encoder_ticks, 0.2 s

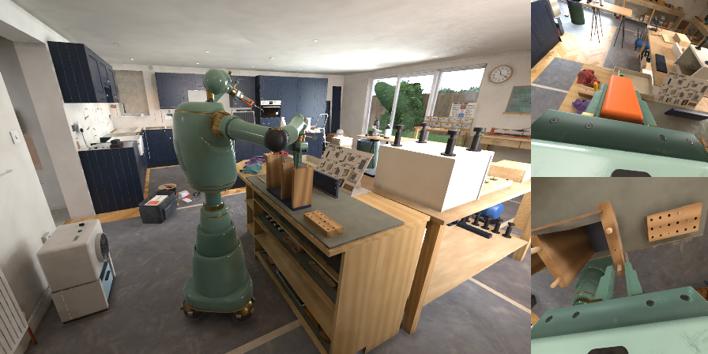R joints 68 73 -61 120 128 -121 88, 374 -351 1124, 0 -1 -100, -2 -100 0, 19. L joints 26 87 23 110 108 -92 46, 442 494 1439, 88 2 -48, 1 -100 -2, 42. Torso joints 447. Base. Camera -253 -1272 1431, 41 85 -32, 90 -44 -1
2822,2876,1355,3412,3500,667,3045,19,2342,3034,2310,3297,3282,1005,2566,42,447,0,0,2048

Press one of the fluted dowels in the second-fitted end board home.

2868,2871,1348,3410,3556,616,3082,0,2342,3033,2311,3298,3282,1004,2567,32,447,0,0,2048
